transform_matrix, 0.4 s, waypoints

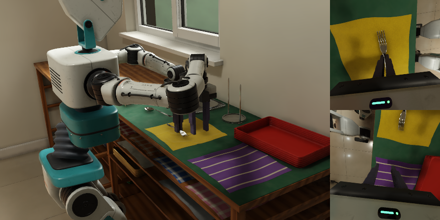R 375 -300 123, 0 0 -100, 100 1 0, 46. L 419 -60 25, 0 0 -100, -100 -1 0, 6. Base. Camera -341 -1401 702, 43 83 -35, 88 -48 -5
right matrix: -0.009 1.000 0.001 0.375 1.000 0.009 -0.001 -0.300 -0.001 0.001 -1.000 0.123; gripper: 0.046
left matrix: 0.011 -1.000 -0.004 0.419 -1.000 -0.011 0.000 -0.060 0.000 0.004 -1.000 0.025; gripper: 0.006
base: 0.000 0.000 0.000

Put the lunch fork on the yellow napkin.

right matrix: -0.009 1.000 0.002 0.375 1.000 0.009 -0.001 -0.300 -0.001 0.001 -1.000 0.123
left matrix: 0.002 -1.000 0.004 0.419 -1.000 -0.002 -0.002 -0.059 0.002 -0.004 -1.000 0.016; gripper: 0.004
